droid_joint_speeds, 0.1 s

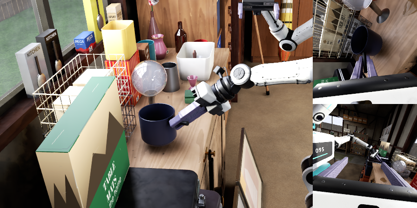R joints 38 32 -3 117 -62 79 -33, 376 -70 296, -5 100 -7, 100 6 6, 128. L joints -32 108 21 101 -115 31 -12, 609 486 114, 79 8 -61, -47 -55 -68, 13. Torso joints 373. Camera 361 1460 729, 26 -84 -47, -96 -25 -9

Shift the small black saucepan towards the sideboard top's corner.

[0.03, 0.00, 0.00, -0.01, 0.01, 0.00, 0.02, 0.00, 0.95, -0.82, -0.40, -0.07, 0.44, 0.43, -1.26, 1.00, -0.008]
